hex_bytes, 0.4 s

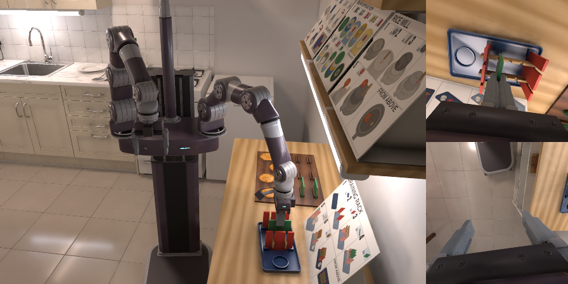R -221 609 1103, 0 100 0, 100 0 4, 94. L 253 875 1034, 1 100 0, 4 0 100, 5. Base. Camera 998, 0 46 89, 100 0 0

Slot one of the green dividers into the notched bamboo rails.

80080080080080080000080480385E81F824800FF6800800800
